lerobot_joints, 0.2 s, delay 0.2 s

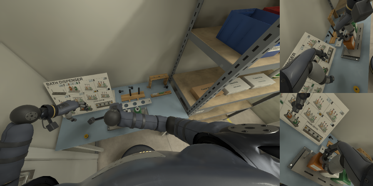R joints 25 2 -69 106 -10 -99 67, 398 82 141, 0 0 -100, 100 0 0, 22, tips 11 29 124, 24 66 125, 6 65 125, -10 43 56, -22 42 51. L joints -4 44 5 125 63 -79 -21, 411 275 216, 0 0 -100, -71 71 0, 62, tips 15 -8 125, 24 -85 125, 6 -85 125, -10 -40 66, -21 -39 60. Torso joints 897. Base. Camera 120 -16 738, 56 -13 -82, -23 -97 0
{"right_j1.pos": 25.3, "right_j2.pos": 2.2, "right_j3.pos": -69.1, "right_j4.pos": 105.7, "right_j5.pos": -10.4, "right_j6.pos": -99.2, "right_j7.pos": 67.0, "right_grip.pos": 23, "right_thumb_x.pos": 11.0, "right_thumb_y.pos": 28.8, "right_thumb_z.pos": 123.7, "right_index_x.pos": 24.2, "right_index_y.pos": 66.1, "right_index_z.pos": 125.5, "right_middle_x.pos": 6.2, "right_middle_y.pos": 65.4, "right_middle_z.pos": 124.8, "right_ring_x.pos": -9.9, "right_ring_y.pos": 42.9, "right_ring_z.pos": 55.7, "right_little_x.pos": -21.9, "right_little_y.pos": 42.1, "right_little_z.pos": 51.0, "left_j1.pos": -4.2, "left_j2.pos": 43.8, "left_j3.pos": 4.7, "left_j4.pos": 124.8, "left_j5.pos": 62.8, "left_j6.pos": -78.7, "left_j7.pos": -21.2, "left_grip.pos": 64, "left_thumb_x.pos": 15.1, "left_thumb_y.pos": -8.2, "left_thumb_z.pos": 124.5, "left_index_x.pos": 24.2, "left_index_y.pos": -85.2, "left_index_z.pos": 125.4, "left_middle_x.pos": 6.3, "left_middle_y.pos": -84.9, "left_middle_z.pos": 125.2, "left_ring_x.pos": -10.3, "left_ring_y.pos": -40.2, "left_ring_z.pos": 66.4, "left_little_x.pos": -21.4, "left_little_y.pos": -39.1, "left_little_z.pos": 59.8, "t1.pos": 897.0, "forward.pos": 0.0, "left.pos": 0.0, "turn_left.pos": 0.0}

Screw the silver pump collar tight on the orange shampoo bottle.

{"right_j1.pos": 25.4, "right_j2.pos": 2.3, "right_j3.pos": -69.1, "right_j4.pos": 105.7, "right_j5.pos": -10.1, "right_j6.pos": -99.0, "right_j7.pos": 66.7, "right_grip.pos": 10, "right_thumb_x.pos": 11.3, "right_thumb_y.pos": 28.1, "right_thumb_z.pos": 123.8, "right_index_x.pos": 24.2, "right_index_y.pos": 66.3, "right_index_z.pos": 125.5, "right_middle_x.pos": 6.3, "right_middle_y.pos": 65.8, "right_middle_z.pos": 124.8, "right_ring_x.pos": -10.0, "right_ring_y.pos": 43.1, "right_ring_z.pos": 55.4, "right_little_x.pos": -21.4, "right_little_y.pos": 41.8, "right_little_z.pos": 51.3, "left_j1.pos": -4.2, "left_j2.pos": 43.8, "left_j3.pos": 4.7, "left_j4.pos": 124.8, "left_j5.pos": 62.8, "left_j6.pos": -78.7, "left_j7.pos": -21.2, "left_grip.pos": 64, "left_thumb_x.pos": 15.0, "left_thumb_y.pos": -8.5, "left_thumb_z.pos": 124.5, "left_index_x.pos": 24.2, "left_index_y.pos": -86.0, "left_index_z.pos": 125.4, "left_middle_x.pos": 6.3, "left_middle_y.pos": -84.8, "left_middle_z.pos": 125.2, "left_ring_x.pos": -10.4, "left_ring_y.pos": -40.3, "left_ring_z.pos": 65.8, "left_little_x.pos": -21.1, "left_little_y.pos": -39.1, "left_little_z.pos": 60.0, "t1.pos": 897.0, "forward.pos": 0.0, "left.pos": -0.1, "turn_left.pos": 0.0}
